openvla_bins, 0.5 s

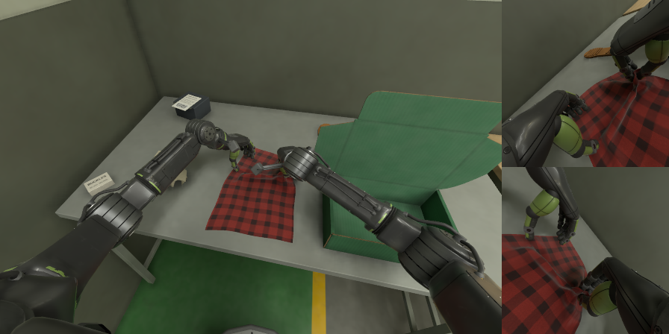R 111 15 733, 10 54 83, -8 -83 55, 0, tips 13 34 123, 21 46 124, 4 45 125, -12 47 122, -28 90 109. L -24 -19 780, 18 70 69, -63 62 -46, 59, tips 15 -10 124, 21 -84 125, 3 -84 125, -13 -85 122, -28 -87 110. Base. Head 12 47. Camera 597, 0 -68 -73

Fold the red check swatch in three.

128 128 128 128 128 128 0 128 128 128 128 128 128 128 128 128 128 128 128 128 128 128 127 128 135 124 126 130 156 128 128 128 128 128 128 128 128 128 128 128 128 128 128 128 128 128 128 128 128
